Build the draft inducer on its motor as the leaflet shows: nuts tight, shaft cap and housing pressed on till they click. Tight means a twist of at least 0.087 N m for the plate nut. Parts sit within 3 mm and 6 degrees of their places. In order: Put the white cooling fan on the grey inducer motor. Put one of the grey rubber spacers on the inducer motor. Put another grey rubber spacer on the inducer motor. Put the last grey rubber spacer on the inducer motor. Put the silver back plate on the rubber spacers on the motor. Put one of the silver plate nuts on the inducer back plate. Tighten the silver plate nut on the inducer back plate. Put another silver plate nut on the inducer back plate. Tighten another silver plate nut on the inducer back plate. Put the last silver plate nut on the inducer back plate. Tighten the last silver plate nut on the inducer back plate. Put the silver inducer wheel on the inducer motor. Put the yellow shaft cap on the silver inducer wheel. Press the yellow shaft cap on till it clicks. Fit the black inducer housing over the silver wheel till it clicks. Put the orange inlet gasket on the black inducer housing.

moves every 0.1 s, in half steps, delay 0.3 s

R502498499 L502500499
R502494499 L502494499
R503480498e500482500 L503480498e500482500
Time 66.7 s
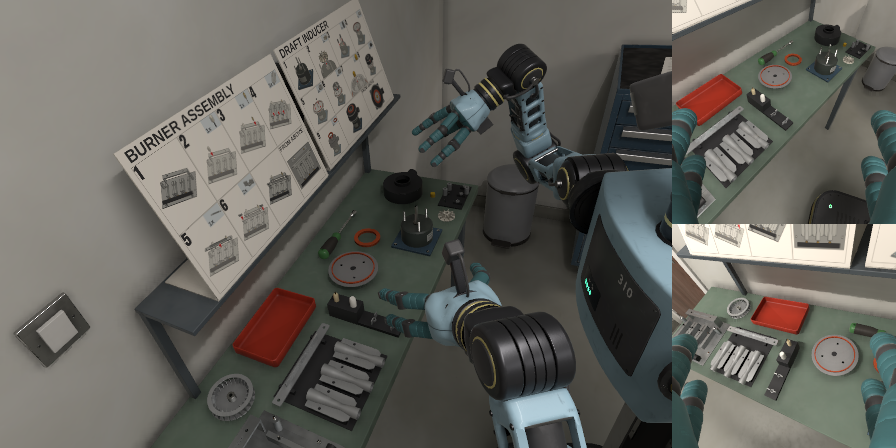C538 R528617456418556489503523597112t519434631i519566631m481566631r481434631e600654486 L515619358481553583597498523112t519566631i519434631m481434631r481566631e539645261

R503462498e500464500 L503462498e500464500
R503444498e500444500 L503444498e498446501
R503430498e498432504 L503432498e495436503
R503428498e499428506 L502430499e495434503
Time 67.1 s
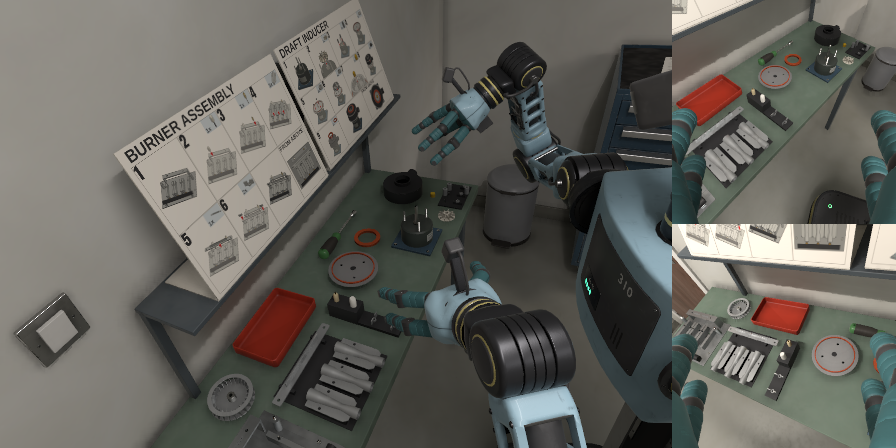C538 R528615456418557489503524597112t519434631i519566631m481566631r481434631e600651487 L515617358481553583597498523112t519566631i519434631m481434631r481566631e539643261

R502434499e500434503 L502434499e497438502
R502440499e500442500 L502440499e500442500
R502450499e502454496 L502450499e505448497
Re503470493 L503466498e507462495
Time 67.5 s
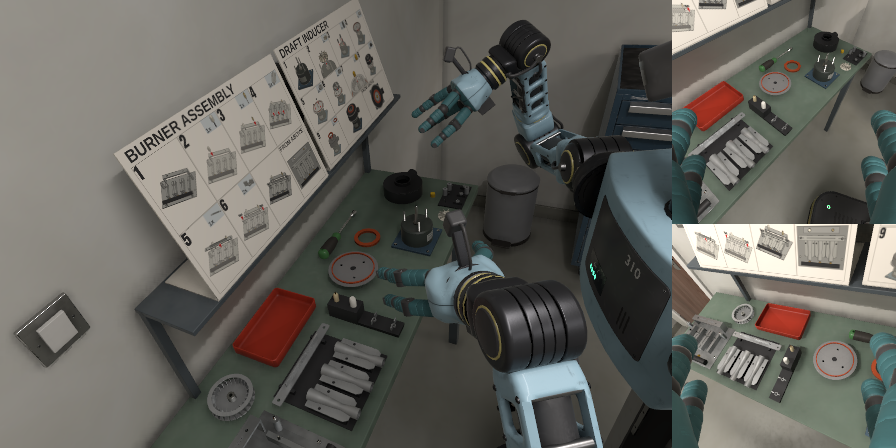C538 R529605456418557489503524597112t519434631i519566631m481566631r481434631e599640487 L515607358481553583597498523112t519566631i519434631m481434631r481566631e538633261

hold
R503494498
hold
hold
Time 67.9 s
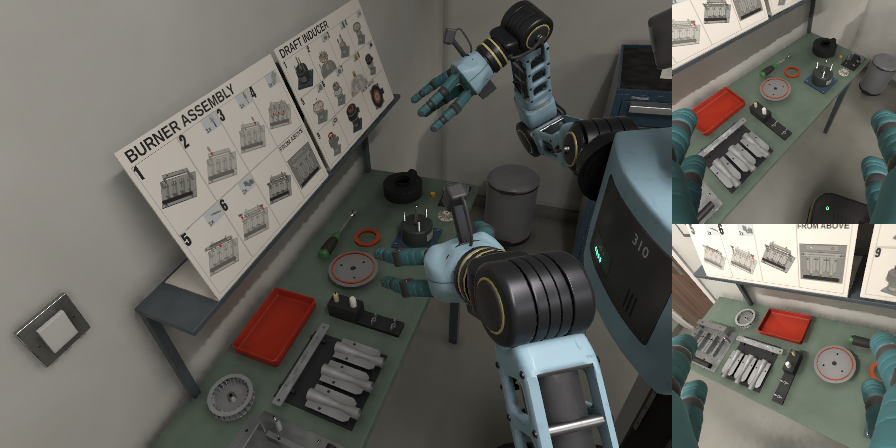C538 R528599456418556489503523597112t519434631i519566631m481566631r481434631e600635486 L515600358481553583597498523112t519566631i519434631m481434631r481566631e539626261

L503498500
L508496504505500494500
L516494513515500480500
L526486523529498461500
L537476535541498437500e506530505
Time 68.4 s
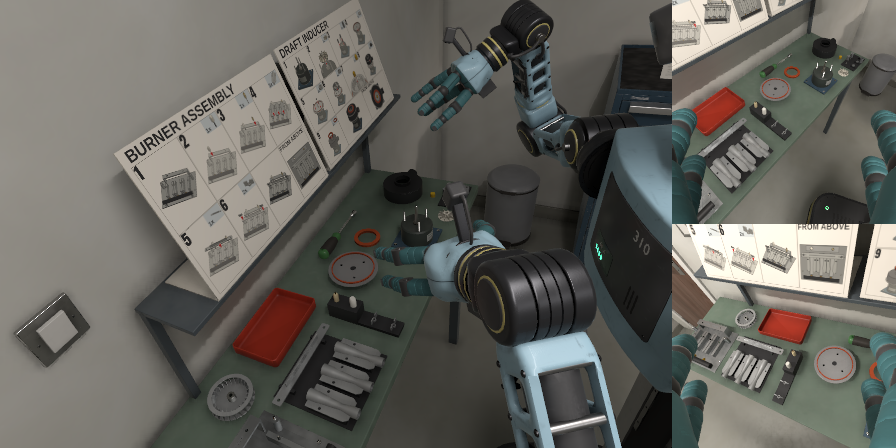C538 R528598456418557489503524597112t519434631i519566631m481566631r481434631e600635486 L515600358481553583597498523112t519566631i519434631m481434631r481566631e539626261

L546464541555498411500e512540506
L551446542565500384500e515552511
L546428534574502355500e522564514
L530408518581508329500e529572517
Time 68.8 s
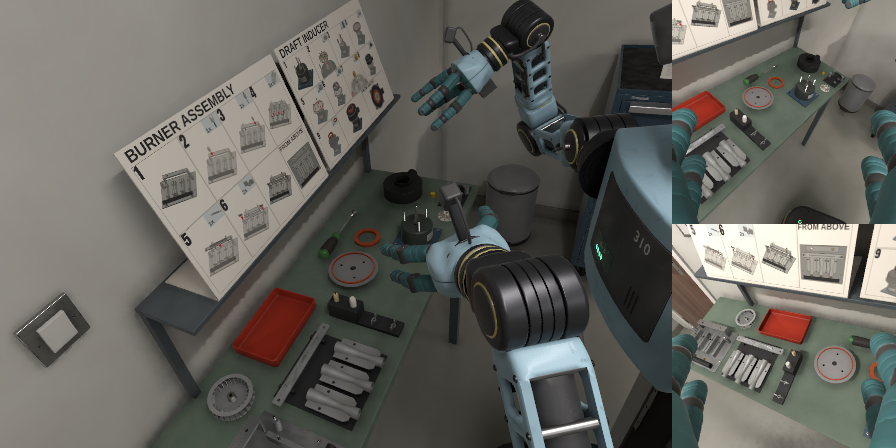C538 R528598456418557489503523597112t519434631i519566631m481566631r481434631e600634486 L519598362491543590594474522112t519566631i519434631m481434631r481566631e540630262

L504396495585516301500e538580520
L465394468591526280500e548584523
L422406440596540264500e558590523
L375438412604552254500e567590526
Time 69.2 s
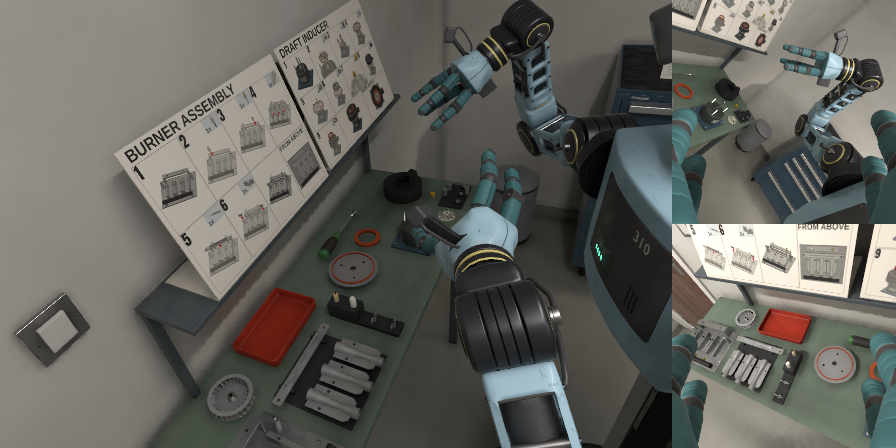C538 R528598456418557489503524597112t519434631i519566631m481566631r481434631e600634486 L527586368511504599546411498112t519566631i519434631m481434631r481566631e543639264

L334486392615562249500e578590528
L306550377626568251500
L299618372641568258500e594578530
L311686376652560267500
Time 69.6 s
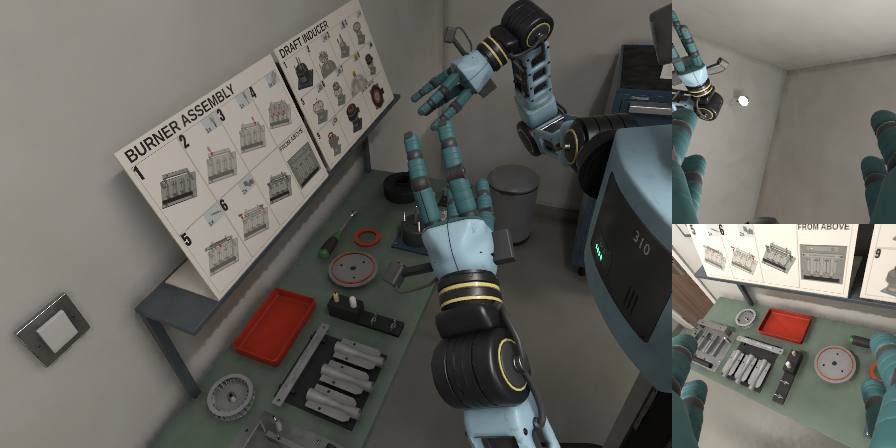C538 R528598456418557489503524597112t519434631i519566631m481566631r481434631e600634486 L514570359495446584430442458112t519566631i519434631m481434631r481566631e553652267

L343742388659546281500e601560529
L387780405660528296500e603550528
L438800426653512310500e599540526
L487796446641496328500e593530525
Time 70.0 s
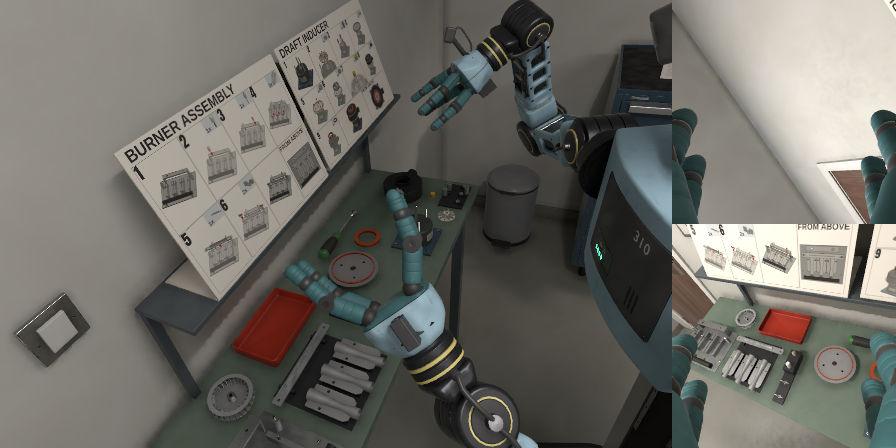C538 R528598456418557489503524597112t519434631i519566631m481566631r481434631e600634486 L482587339435442550433574498112t519566631i519434631m481434631r481566631e567663270

L525776463625484347500e584522522
L553742475606476365500e571516518
L566700486585474387500e559510515
L568656492563476409500e547506511
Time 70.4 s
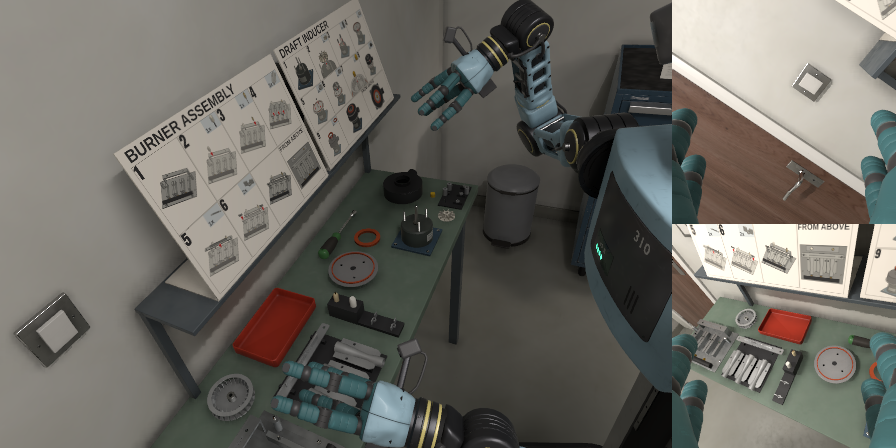C538 R528598456418557489503524597112t519434631i519566631m481566631r481434631e600634486 L471633327405498530520570569112t519566631i519434631m481434631r481566631e583669274

L557610497543480433500e533502509
L539566497526486457500e519502506
L522532500
hold
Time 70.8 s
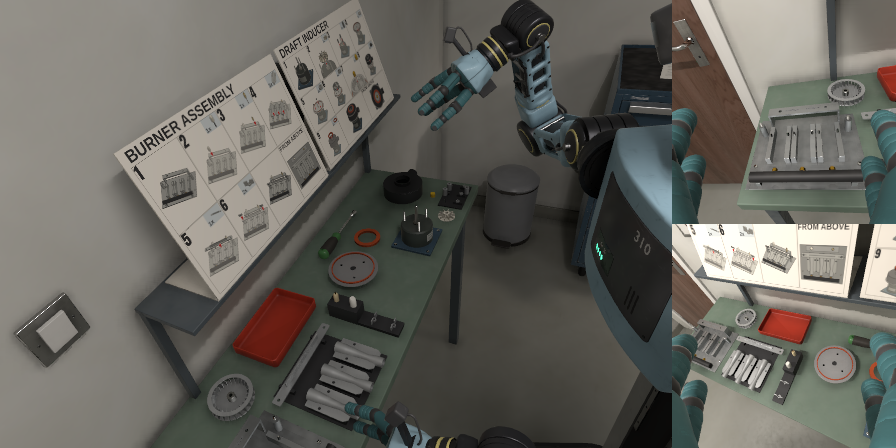C538 R528598456418557489503524597112t519434631i519566631m481566631r481434631e600634486 L480665325413541528535513593112t519566631i519434631m481434631r481566631e592670276

L504504499
hold
hold
hold
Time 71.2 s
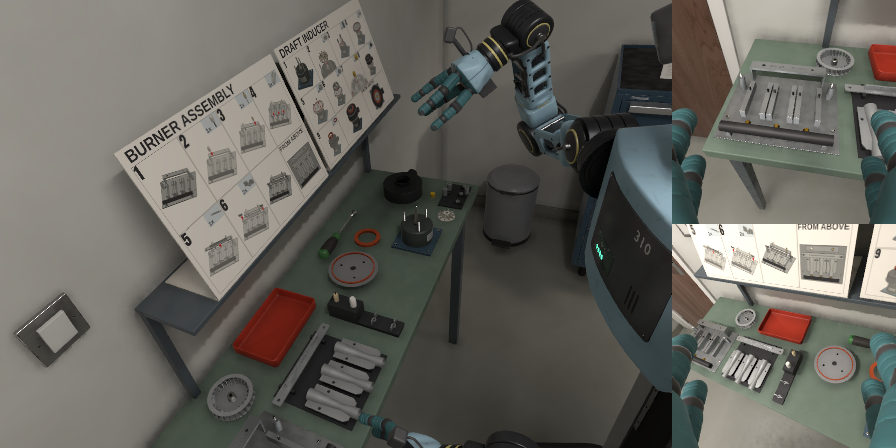C538 R528598456418557489503524597112t519434631i519566631m481566631r481434631e600634486 L484671325418550528532500595112t519566631i519434631m481434631r481566631e593670276

hold
L502498496
L504498495
hold
L503498498
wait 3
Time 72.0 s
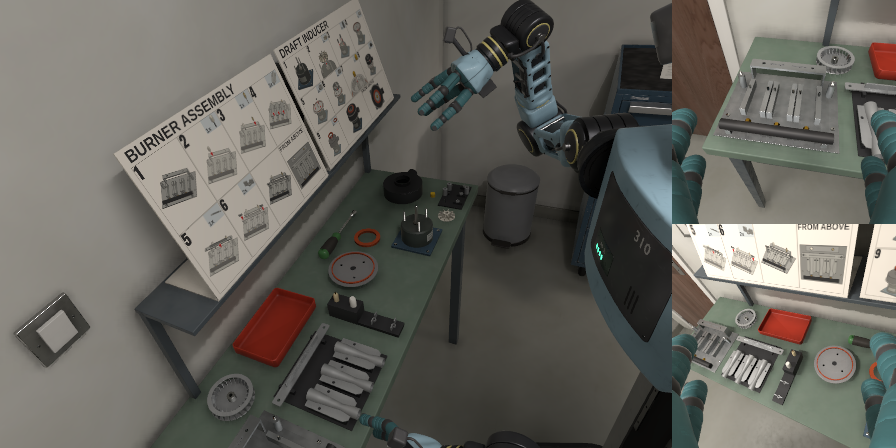C538 R528598456418557489503524597112t519434631i519566631m481566631r481434631e600634486 L484672324418550528532500595112t519566631i519434631m481434631r481566631e593670276

R499500488496496501500
R494502470487488499500
R490504444474478498500
R486506414459468497500e499510496
R490502385439458494500e500514493
R496494361419450488500e499520491
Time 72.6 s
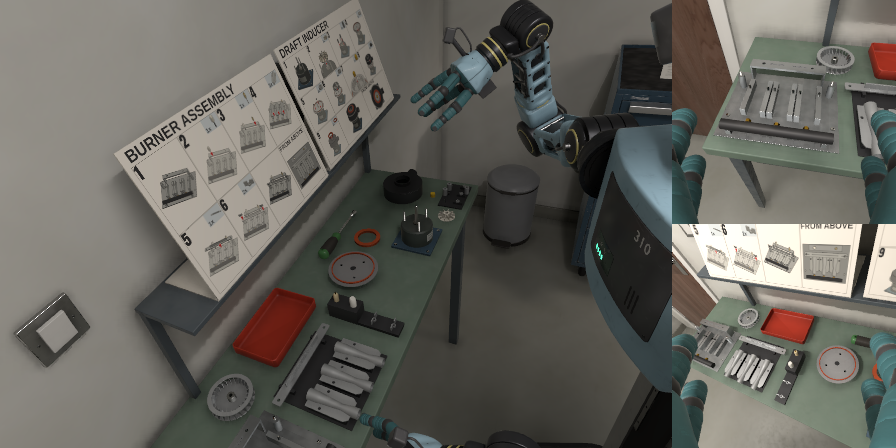C538 R528599454419556485500527596112t519434631i519566631m481566631r481434631e599635486 L484671324418550528532500595112t519566631i519434631m481434631r481566631e593670276

R509476345396444480500e499524488
R520452344373442469500e497530485
R526420360353442454500e496534483
R522392392333444436500e496538481
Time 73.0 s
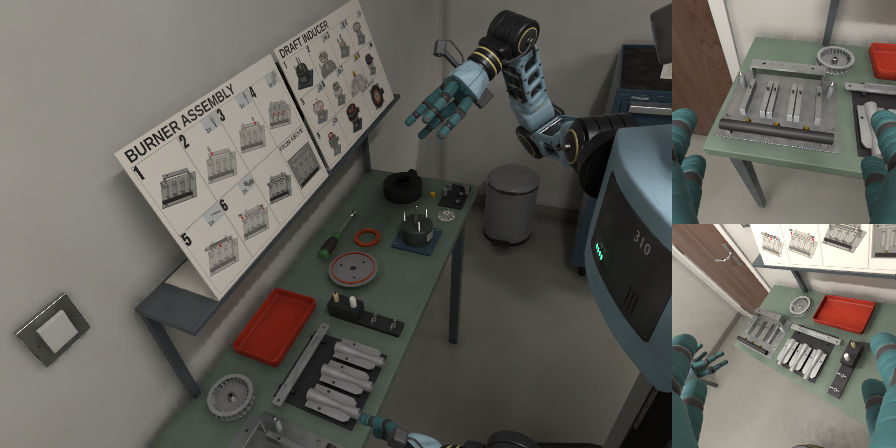C538 R526599436428549451483556581112t519434631i519566631m481566631r481434631e599637485 L484671324418550527532500595112t519566631i519434631m481434631r481566631e593670276

R500372441316448414500e498542477
R465376495307454391500e499544474
R432408528314454374500e499542474
R412460532336448366500e498534480
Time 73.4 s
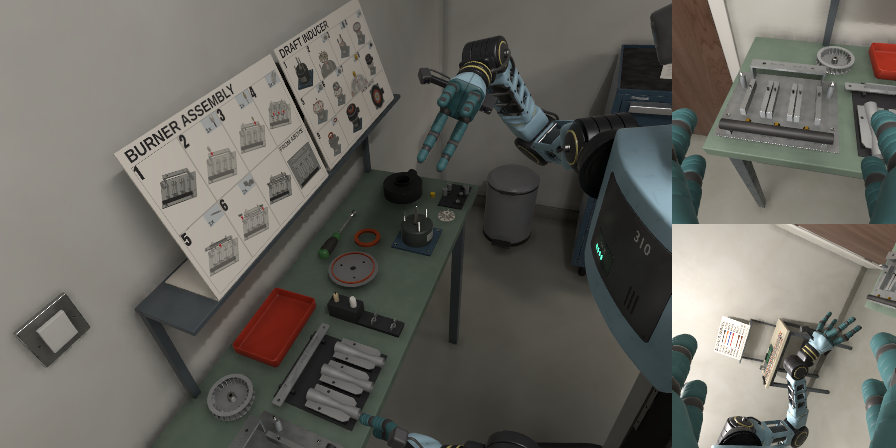C538 R530586413458506410488598513112t519434631i519566631m481566631r481434631e599641483 L484671324418550527532500595112t519566631i519434631m481434631r481566631e593670276

R400516514358444363500e496524483
R393570490378442356500e495516489
R390620462395442346500e496512491
R399670432410442336500e495510493
